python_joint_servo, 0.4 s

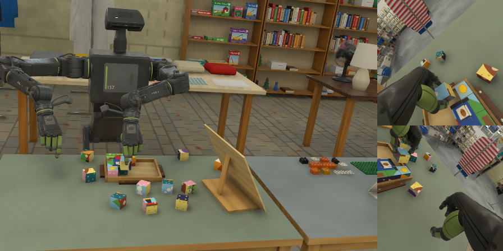R joints 97 64 -104 98 80 -47 20, 548 -310 103, 0 -1 -100, 95 32 0, 33, tips 15 14 125, 15 80 125, 6 43 74, -10 40 66, -21 39 59. L joints 94 2 -102 62 72 -65 62, 611 -48 95, -10 1 -99, -99 8 10, 22, tips 15 -20 124, 14 -71 126, 7 -43 69, -10 -41 61, -21 -40 55. Torso joints 322. Base. Camera 2012 -311 742, -89 32 -33, 30 95 11
right.servo_j([1.701, 1.117, -1.807, 1.702, 1.397, -0.826, 0.341])
right.gripper.move(0.033)
right.move_thumb(0.015, 0.014, 0.125)
right.move_index(0.015, 0.080, 0.125)
right.move_middle(0.006, 0.043, 0.074)
right.move_ring(-0.010, 0.040, 0.066)
right.move_little(-0.021, 0.039, 0.059)
left.servo_j([1.644, 0.040, -1.775, 1.078, 1.251, -1.130, 1.079])
left.gripper.move(0.022)
left.move_thumb(0.015, -0.020, 0.124)
left.move_index(0.014, -0.071, 0.126)
left.move_middle(0.007, -0.043, 0.069)
left.move_ring(-0.010, -0.041, 0.061)
left.move_little(-0.021, -0.040, 0.055)
torso.move(0.322)
base.move(0.000, 0.000, 0.000)

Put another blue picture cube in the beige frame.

right.servo_j([1.701, 1.117, -1.807, 1.704, 1.396, -0.826, 0.342])
right.move_ring(-0.010, 0.040, 0.065)
left.servo_j([1.597, 0.004, -1.760, 0.991, 1.298, -1.148, 1.007])
left.gripper.move(0.007)
left.move_thumb(0.015, -0.026, 0.124)
left.move_index(0.015, -0.065, 0.125)
